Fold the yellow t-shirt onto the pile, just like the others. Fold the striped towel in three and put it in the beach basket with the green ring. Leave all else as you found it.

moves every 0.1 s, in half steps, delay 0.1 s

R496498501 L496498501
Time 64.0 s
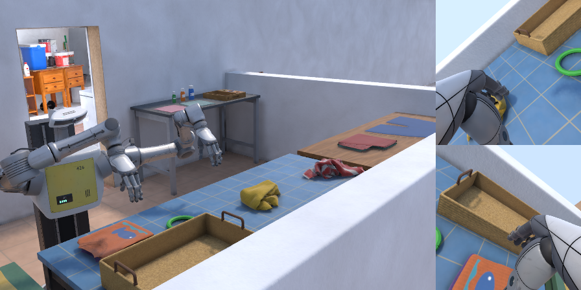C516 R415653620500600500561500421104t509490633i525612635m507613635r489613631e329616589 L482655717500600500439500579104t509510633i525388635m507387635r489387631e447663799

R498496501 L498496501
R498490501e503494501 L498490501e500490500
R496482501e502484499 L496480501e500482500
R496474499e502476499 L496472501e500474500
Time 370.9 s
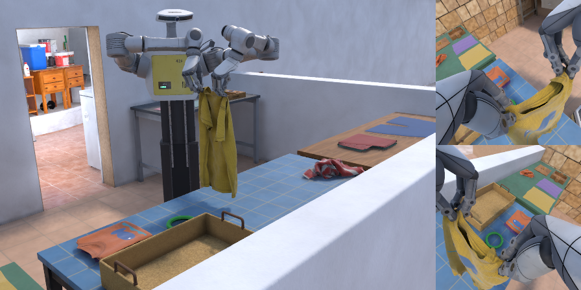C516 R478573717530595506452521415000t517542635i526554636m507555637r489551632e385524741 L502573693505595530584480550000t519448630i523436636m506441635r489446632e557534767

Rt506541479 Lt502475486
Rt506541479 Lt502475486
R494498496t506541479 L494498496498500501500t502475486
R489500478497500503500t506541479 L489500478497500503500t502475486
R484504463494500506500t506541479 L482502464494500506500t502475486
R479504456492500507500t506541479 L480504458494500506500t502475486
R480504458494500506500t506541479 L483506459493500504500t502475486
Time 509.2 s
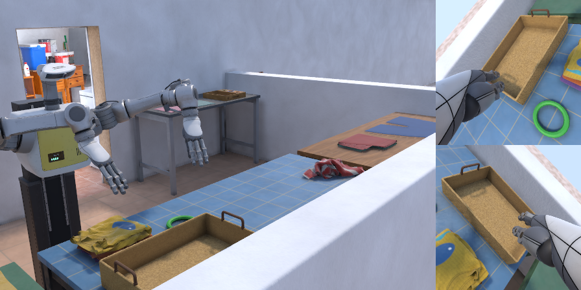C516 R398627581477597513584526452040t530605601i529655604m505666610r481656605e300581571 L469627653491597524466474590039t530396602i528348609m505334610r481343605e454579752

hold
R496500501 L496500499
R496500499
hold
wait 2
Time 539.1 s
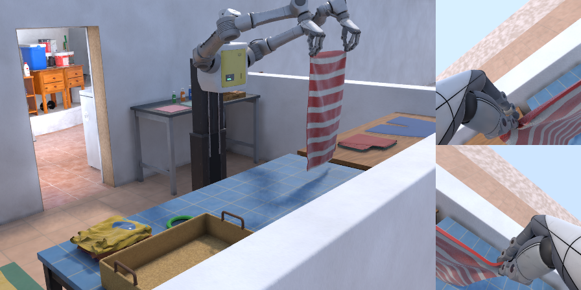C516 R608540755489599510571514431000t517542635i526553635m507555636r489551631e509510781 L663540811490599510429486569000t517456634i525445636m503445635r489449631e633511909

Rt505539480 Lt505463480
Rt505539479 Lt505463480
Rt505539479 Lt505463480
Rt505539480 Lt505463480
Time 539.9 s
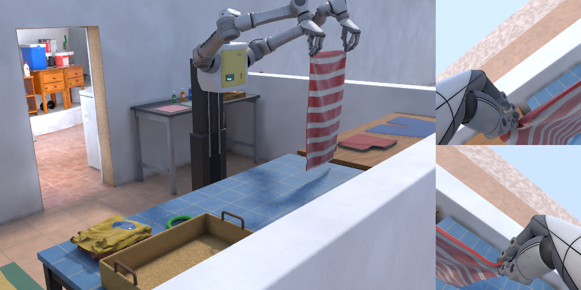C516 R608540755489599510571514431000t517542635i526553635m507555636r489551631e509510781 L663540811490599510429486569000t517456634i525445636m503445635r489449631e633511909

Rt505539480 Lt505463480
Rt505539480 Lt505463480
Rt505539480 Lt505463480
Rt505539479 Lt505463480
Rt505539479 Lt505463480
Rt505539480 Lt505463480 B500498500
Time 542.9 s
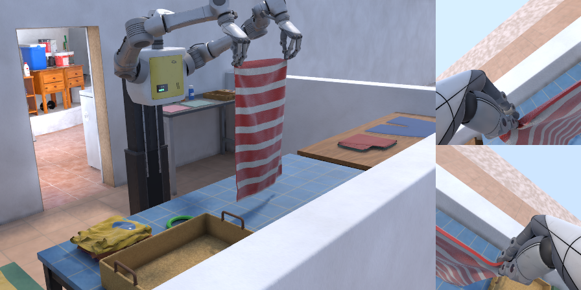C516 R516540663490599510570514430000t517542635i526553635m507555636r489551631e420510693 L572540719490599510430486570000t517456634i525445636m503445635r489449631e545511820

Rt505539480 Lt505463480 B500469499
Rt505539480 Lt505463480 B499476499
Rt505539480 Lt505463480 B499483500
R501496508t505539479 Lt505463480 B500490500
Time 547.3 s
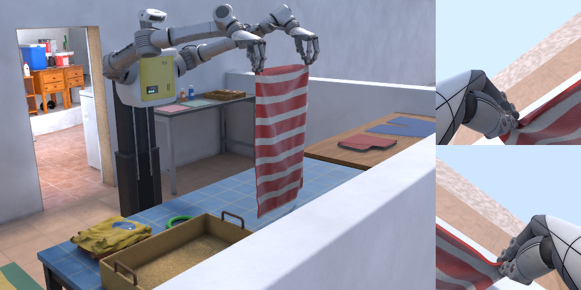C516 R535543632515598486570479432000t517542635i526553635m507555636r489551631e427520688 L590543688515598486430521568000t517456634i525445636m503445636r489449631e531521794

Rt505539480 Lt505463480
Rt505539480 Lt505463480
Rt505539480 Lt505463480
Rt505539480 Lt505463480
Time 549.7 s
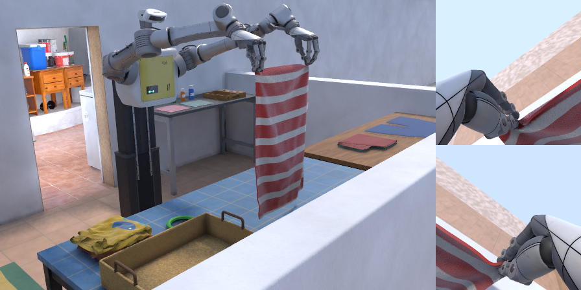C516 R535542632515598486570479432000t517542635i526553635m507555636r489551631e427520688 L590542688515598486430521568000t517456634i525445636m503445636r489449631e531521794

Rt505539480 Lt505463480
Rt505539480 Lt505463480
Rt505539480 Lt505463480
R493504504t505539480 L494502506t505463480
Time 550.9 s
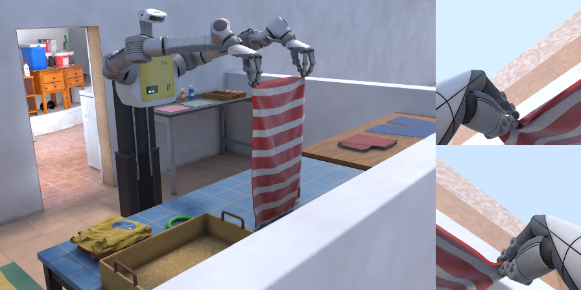C516 R532556635516598485570478432000t517542635i526553635m507555636r489551631e419526680 L586556691515598486430521568000t517456634i525445636m503445636r489449631e537527802

R466526532t505539480e469510483 L466524532t505463480
R466526532t505539480e474512483 L468524531t505463480
R468528529t505539480e474512485 L470526531500500500500t505463480
R469528527t505539480 L472528530t505463480
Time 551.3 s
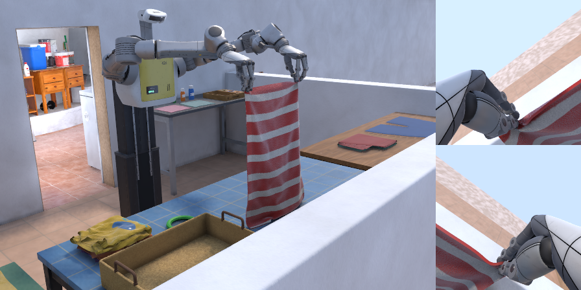C516 R525561641516598485570478432000t517542635i526553635m507555636r489551631e410527676 L580562697515598485430521568000t517456634i525445636m503445636r489449631e541527810

R469528529t505539480 L470528531t505463480
R468526531t505539480 L468526531t505463480
R462528533t505539480 L466528536t505463480
R459530536t505539480 L462528538t505463480
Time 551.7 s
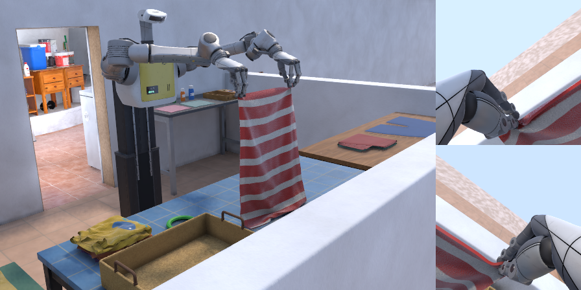C516 R520567646516598485570478432000t517542635i526553635m507555636r489551631e403529672 L575567702515598485430521568000t517456634i525445636m503445636r489449631e544530818

R458530539t505539480 L460530540t505463480e509508529
R458530539t505539480 L460530540t505463480
R460532538t505539480 L460530540t505463480
R460532538t505539480e477510493 L462532540t505463480
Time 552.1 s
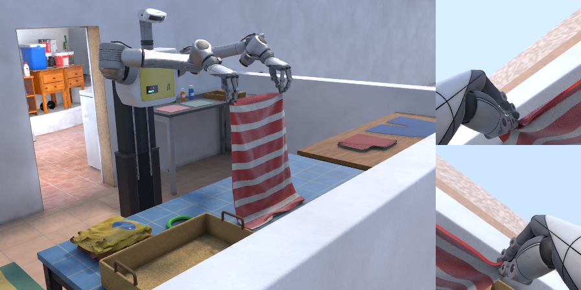C516 R511575655516598485570478432000t517542635i526553635m507555636r489551631e395531670 L565575711515598485430522568000t517456634i525445636m503445636r489449631e546531826

R460532538t505539480 L462530538t505463480
R460532538t505539480 L460532540t505463480
R458538539t505539480 L459536541t505463480
R458542539503500501500t505539480 L460542540503500501500t505463480e504512520
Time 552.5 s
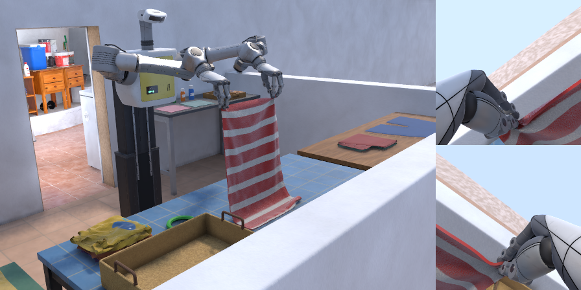C516 R503582663516598485570478432000t517542635i526553635m507555636r489551631e389534668 L557582719515598485430522568000t517456634i525445636m503445636r489449631e548535832

R458544539503500503500t505539480 L460544540t505463480
R458544539t505539480 L460542540503500501500t505463480
R460544538t505539480e484518495 L460544540503500503500t505463480
R460544538t505539480 L460542538t505463480
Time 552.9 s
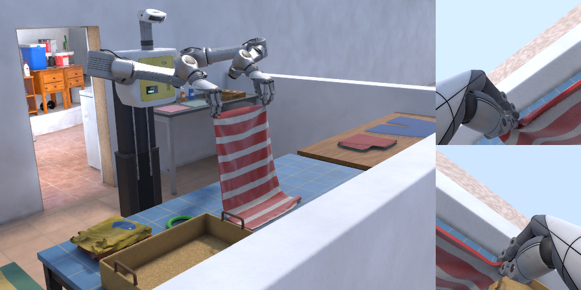C516 R495591671515598486570479432000t517542635i526553635m507555636r489551631e384538666 L549591727515598486430520568000t517456634i525445636m503445636r489449631e549538838

R458542539503500503500t505539480 L460542540503500501500t505463480
R458544539t505539480 L460542540503500501500t505463480
R460544538t505539480 L460544540t505463480
R460544538501500504500t505539480 L460546538503500503500t505463480e504522511
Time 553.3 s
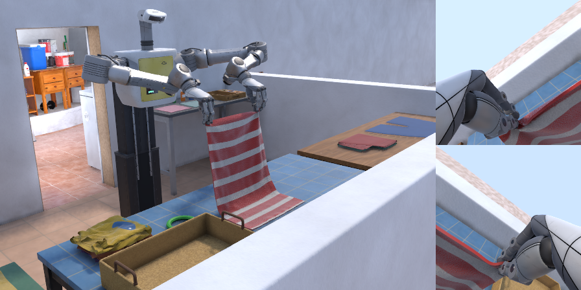C516 R486601679514598487570481431000t517542635i526553635m507555636r489551631e380543665 L541601735513598487429519568000t517456634i525445636m503445636r489449631e550543842

R461544536503500503500t505539480 L463544535503500503500t505463480e502520508
R463546535503500503500t505539480 L465544535503500503500t505463480e502522508
R464546533504500505500t505539480 L465546535505500503500t505463480
R466544532504500505500t505539480 L465546535505500503500t505463480
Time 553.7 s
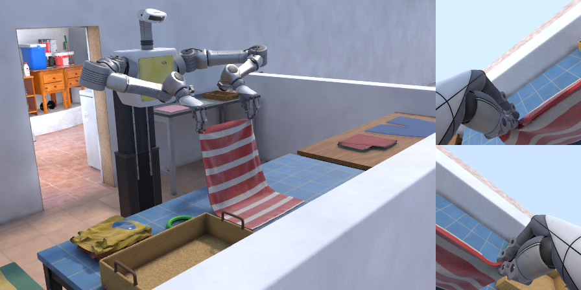C516 R479611686512599489571483431000t517542635i526553635m507555636r489551631e378549665 L533610742511599488429516569000t517456634i525445636m503445636r489449631e550548844

R464546533504500505500t505539480e497528499 L467546534506500504500t505463480
R465546535t505539480e496526499 L467546534504500505500t505463480e500516500
R464544533503500503500t505539480 L465544535503500503500t505463480e499534503
R464546533504500505500t505539480 L465544535503500503500t505463480e499542509
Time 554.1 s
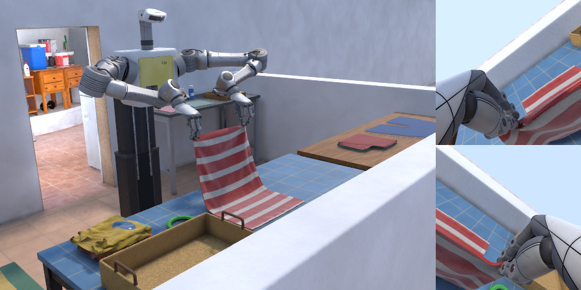C516 R472620693510599491571487431000t517542635i526553635m507555636r489551631e377555665 L526621749509599491429512569000t517456634i525445636m503445636r489449631e550554845

R464546533504500505500t505539480 L465546535503500503500t505463480e498540507
R466544532503500503500t505539480 L468544531503500503500t505463480e499528503
R471542528503500503500t505539480 L471544528505500503500t505463480e498530501
R474540523503500503500t505539480 L474540523505500503500t505463480
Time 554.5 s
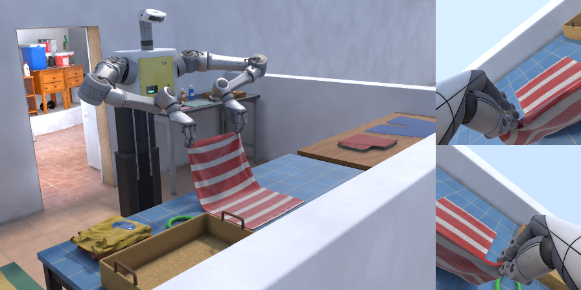C516 R465631700507600494571491430000t517542635i526553635m507555636r489551631e376562665 L519630756507600493428509569000t517456634i525445636m503445635r489449631e550562847

R476540523503500503500t505539480 L476538523503500503500t505463480
R476540523t505539480 L476538524503500503500t505463480
R476538523501498504500t505539480 L476538524t505463480
R474538523503500503500t505539480 L476540524503500501500t505463480
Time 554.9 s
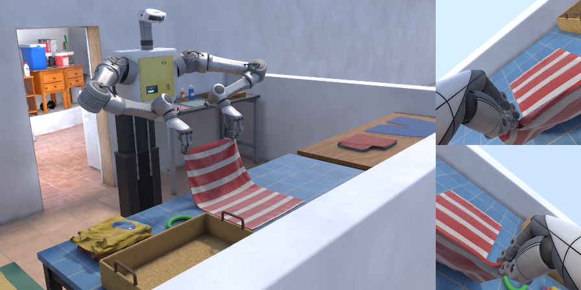C516 R460639705505600496571493430000t517542635i526553635m507555636r489551631e375569666 L514639761504600496428506569000t517456634i525445636m503445635r489449631e549569848

R474540523503500503500t505539480e497526505 L478540522503500503500t505463480e496526501
R479534519t505539480 L479534519t505463480
R487518511t505539480 L487518513t505463480
R495504504t505539480 Lt505463480
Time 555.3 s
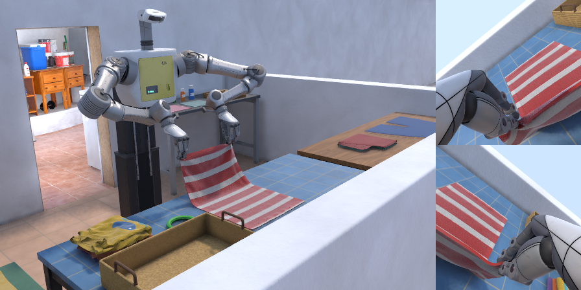C516 R455647709503600497572495430000t517542635i526553635m507555636r489551631e374576667 L510647765503600497428504569000t517456634i525445636m503445635r489449631e548576848

Rt505539480 Lt505463480
Rt505539480 Lt505463480
R498498501t505539480 Lt505463480
Rt505539480 Lt505463480
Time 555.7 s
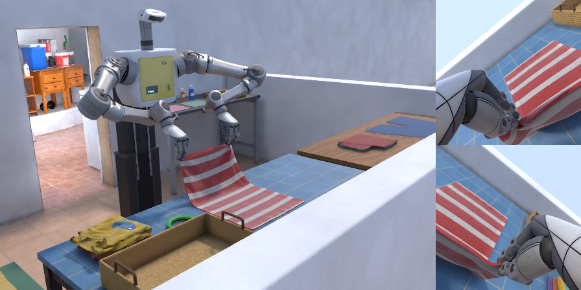C516 R455647709503600497572496430000t517542635i526553635m507555636r489551631e374576667 L510647765503600497428504569000t517456634i525445636m503445635r489449631e547576849

Rt505539480 Lt505463480
Rt505539480 Lt505463480
Rt505539480 Lt505463480
Rt505539480 Lt505463480
Rt505539480 Lt505463480
Rt505539480 Lt505463480
Rt505539480 Lt505463480
Rt505539480 Lt505463480
Rt505539480 Lt505463480
R498500501501500502500t505539480 L499502503t505463480
R501518497504500505500t505539480 L502520499504500505500t505463480
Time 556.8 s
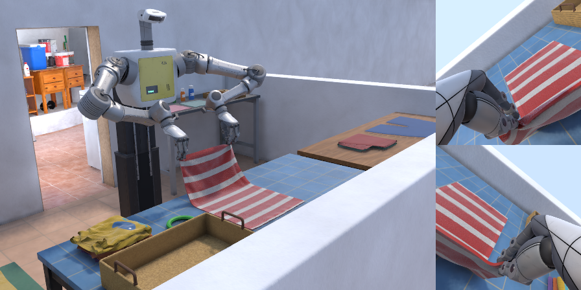C516 R455647709503600497572496430000t517542635i526553635m507555636r489551631e374576667 L510647765503600497428504569000t517456634i525445636m503445635r489449631e548576849

R504540494507500508500t505539480 L505540496509500510500t505463480
R506550494510500511500t505539480 L509550495512500511500t505463480
R508552491512500511500t505539480e513506502 L510550492509502510500t505463480e498504488
R517540482510500511500t505539480 L520540483509502510500t505463480
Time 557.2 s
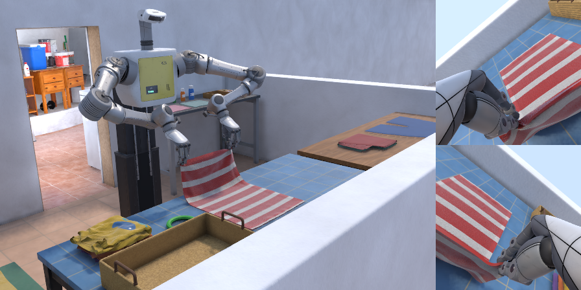C516 R456654708498600502572503430000t517542635i526553635m507555636r489551631e375578668 L511655765497600503428496569000t517456634i525445636m503445635r489449631e547578848

R528526470510500511500t505539480 L531526473512500511500t505463480
R536518463510500511500t505539480 L538518467512500511500t505463480
R536518463510500511500t505539480 L539516464510500511500t505463480
R536518463512500511500t505539480e534482500 L539518464510500511500t505463480e503480465
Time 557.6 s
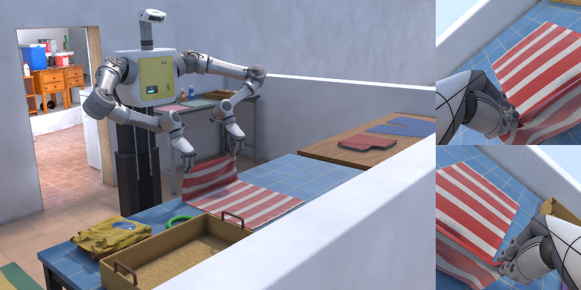C516 R461661703489599510571515431000t517542635i526553635m507555636r489551631e380576668 L516662759490599511429485569000t517456634i525445636m503445635r489449631e548576843

R536516463511500509500t505539480e536482501 L539518464510500511500t505463480
R533520466509500510500t505539480 L536520467509500510500t505463480
R531524471509500510500t505539480 L531522471509500510500t505463480
R527526472507500508500t505539480 L527524474509500508500t505463480
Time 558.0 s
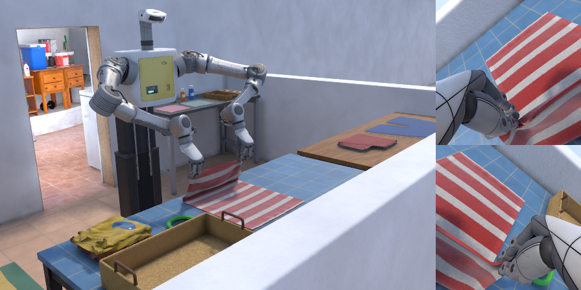C516 R469666696481597518569526433000t517542635i526553635m507555636r489551631e387574668 L524666752481597518431474568000t517456634i525445636m503445635r489449631e548573836

R527526472507500508500t505539480 L529526474509500508500t505463480
R527528472507500508500t505539480 L529528474507500508500t505463480
R527528472509500510500t505539480 L529528474507500508500t505463480
R526530470509500510500t505539480 L529528474509500508500t505463480
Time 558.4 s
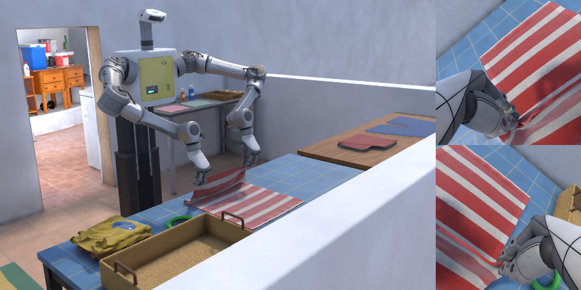C516 R475672690475594524567535435000t517542635i526553635m507555636r489551631e394575669 L530672746475594525433465566000t517456634i525446636m503445635r489449631e547574828

R527528472507500508500t505539480e547508516 L527528474509500508500t505463480
R524528476507500508500t505539480e546510519 L524528477509500508500t505463480
R519528479507500508500t505539480e542514520 L521528481507500508500t505463480
R517530482506500506500t505539480 L520528483506500506500t505463480
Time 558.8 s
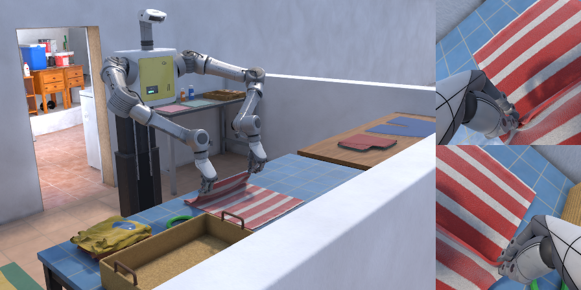C516 R480678685469590530565543437000t517542635i526553635m507555636r489551631e403576672 L535678741469590530436457563000t517456634i525446636m503445635r489449631e544577820

R516530484506500506500t505539480 L518530484506500506500t505463480
R516530484507500508500t505539480 L518530484508500506500t505463480
R515530482505500509500t505539480 L518528484508500506500t505463480
R512528486504500507500t505539480 L515526489506500506500t505463480
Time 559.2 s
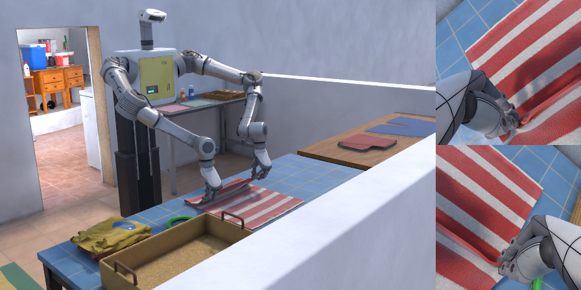C516 R484684681464586535562550440000t517542635i526553635m507555636r489551631e410581677 L539684738464586535438450561000t517456634i525446636m503445635r489449631e540581811

R508524491504500505500t505539480 L508526493506500506500t505463480i494522489
R504524494504500507500t505539480 L505524496506500504500t505463480
R503522495504500507500t505539480 L503522497506500504500t505463480e473522462
R501514497503500503500t505539479 L502512499t505463480
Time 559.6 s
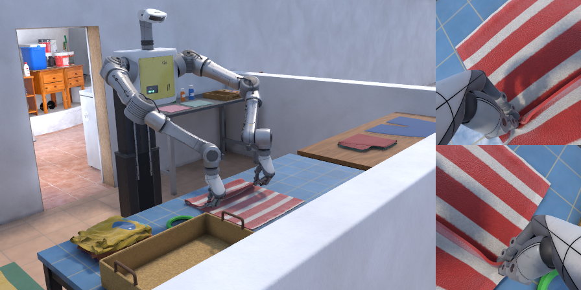C516 R487691678459582540559557443000t517542635i526553635m507555636r489551631e417586682 L542691735459582540442443557000t517456634i525447635m503445635r489449631e535586805

Rt505539479 L502502499t505463480
Rt505539480 Lt505463480
Rt505539480 Lt505463480
Rt505539480 Lt504465481
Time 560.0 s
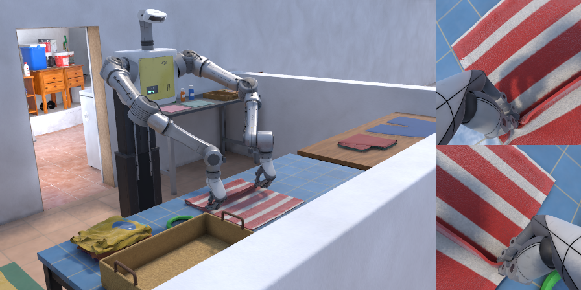C516 R487693678458581541558559444000t517542635i526553635m507555636r489551631e419588684 L542693734457581541442441556000t518454634i524449635m503444635r489449631e534587802

Rt505539479 Lt504465481
Rt505539479 Lt504465481
Rt505539480 Lt504465481
Rt505539480 Lt504465481
Rt505537481i493479490m499488494r500501500 Lt504468483i495519490m503511494r500499500
Rt502524489i496490495m499496496r500507500 Lt502481491i497508496m503504497r500495500
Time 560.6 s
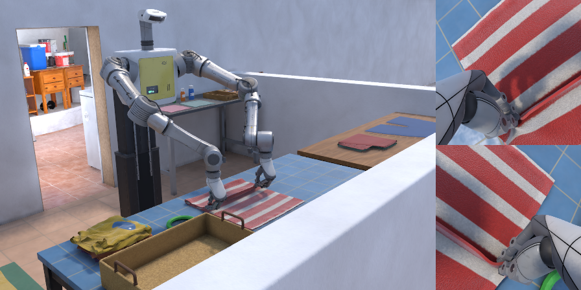C516 R487693678458581541558559444000t517542635i526553635m507555636r489551631e419588684 L542693734458581541442441557000t518454634i525448635m503445635r489449631e534587802

R498498501t499502497i499508500m499509499r500513500 L499498503t499503499i501493500m502492500r500485501
Rt498489499i499516500m499516500r500516501 Lt497516501i500484500m500487500r500482500
Rt498486500i500518500m500515500r500509499 Lt497518501i501484500m501487499
Rt498486501i499513499r500508500 Lt497518501i499485499m501490499r500493500
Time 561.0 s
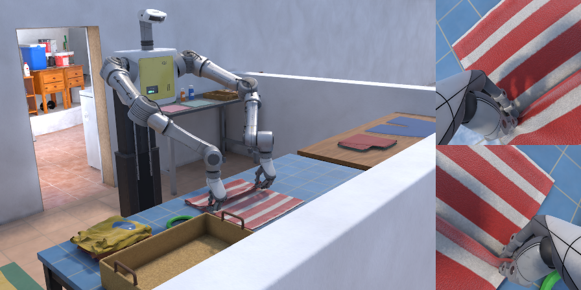C516 R487693678458581541558559444004t517542633i525561636m506563635r489563632e419588684 L542693734458581541442441556002t517457633i525440635m506436636r489436632e534587802

Rt499495501i500504500m500502500 Lt499506500i499490499m501495499
Ri500498500 Lt500499500m500498500
hold
R499498503t500501500 L498498501i500498501m500502500
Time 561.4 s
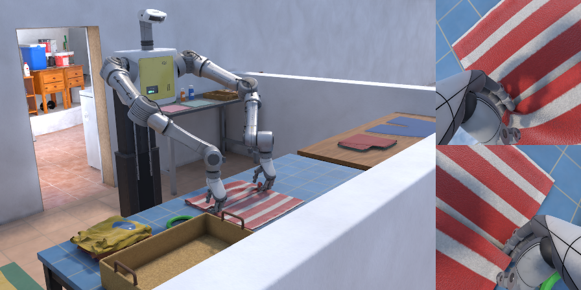C516 R487693678458581541558559444026t515530634i525572636m506571635r489571632e419588684 L542693734458581541442441556030t515471634i525426634m507425635r489429631e534587802

R499500503 L498500501i500499501m500503500
R498500501 L498500501i500500501m500504500
Li500501501m500504500
R498498501 Li500502501
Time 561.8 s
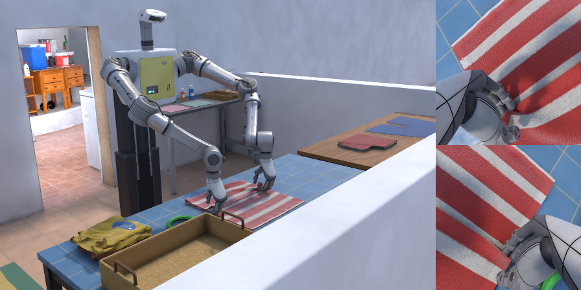C516 R488694678458581541558559444024t515530634i525570636m506571635r489571632e419589685 L542694734458581541442441557027t515469634i525425635m506426635r489429632e533588802

L501498502m500503500
R499498503 L501500502i500502500
R501498502 L498500501
Li500501500
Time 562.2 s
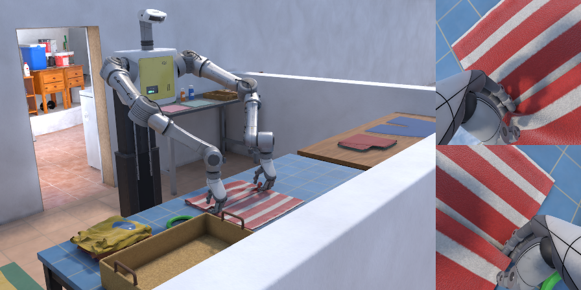C516 R488694677458581541558559444024t515530634i525570636m506571635r489571632e419589685 L543694734458581541442441557024t515469634i525428636m506430636r489429632e533588801

Li500501500
R496498501
Lm501500500
Lm501499500
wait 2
R502498499496500495500 L502498499496500495500
R506498494490500489500e497496497 L507498496490500489500m500499499
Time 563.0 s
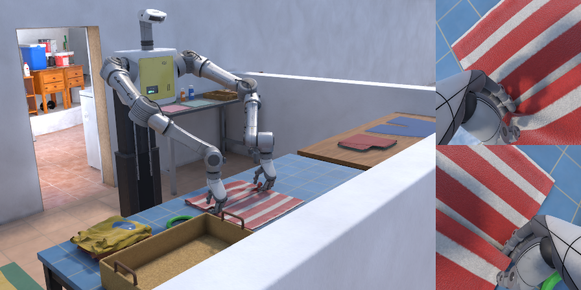C516 R488694677458581541558559444024t515530634i525570636m506571635r489571632e419589685 L543694734458581541442441557023t515469634i525429636m507430635r489429632e533588801

R508500491484500484500 L508498493487500485500
R508500491484500484500 L508500491484500484500m500498500
R506502494484500484500 L506502492484500484500
R508500491484500484500 L508500491484500484500
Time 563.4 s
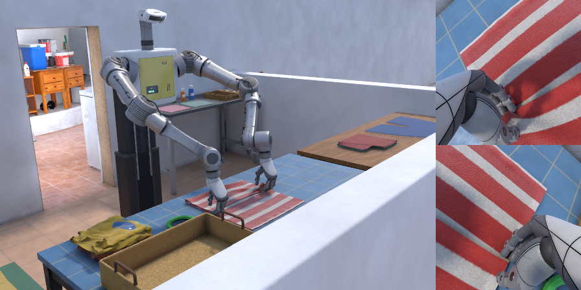C516 R490695675466588533563548439024t515530634i525570636m506571635r489571632e416588683 L545695732466588534437452561024t515469634i525429636m507429635r489429632e535587805

R508500493487500485500 L508500491487500485500m499499500
R508500493490500489500 L508500493488500489500m499500500
R506500492492500490500 L508498493489498491500m500501500
R506498492492500490500 L508498493491498490500
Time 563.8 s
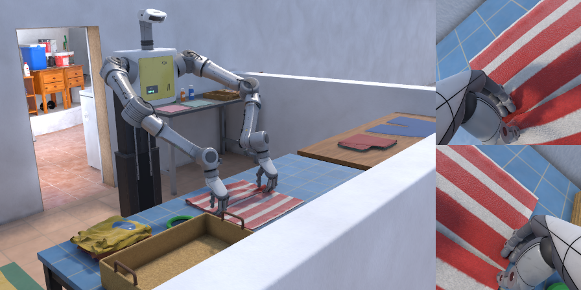C516 R493695673475594524567535435024t515530634i525570636m506571635r489571632e413589681 L548695729475594525433465565024t515469634i525429636m506428635r489429632e536589808

R508498493491500490500 L506498494491500490500
R508498493491500490500 L506498494491500492500
R506484494494500494500e501496497 L506484494494500494500e501494496
R504464494e504480492 L506464494
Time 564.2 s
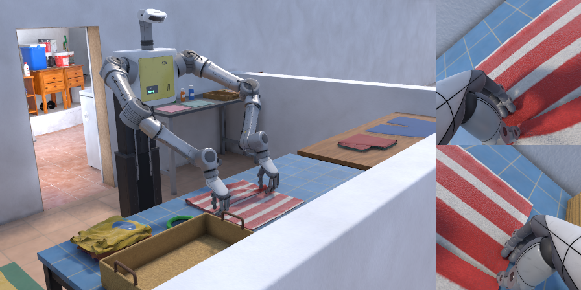C516 R495695670481597518569526433024t515530634i525570636m506571635r489571632e411591681 L550695727481596518431474567024t515469634i525429636m507429635r489429632e536591810

R505452496499500498500e503470489 L504452494
R504450494e503468489 L504450494
R504450494 L504448494
R507448496 L505448496
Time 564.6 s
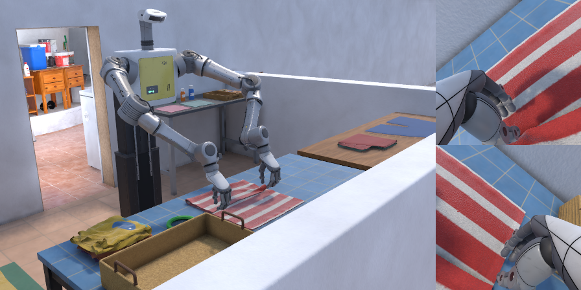C516 R497687669483597517570524432024t515530634i525570636m506571635r489571632e410585678 L552687725483597517430476567024t515469634i525429636m507429635r489429632e539584811

R505438496503500503500 L510438499503500503500
R508422498506500504500 L511424503506500504500
R510412499506500506500e517438493 L516412503506500506500
R510412499507500508500e518436496 L514412504507500508500
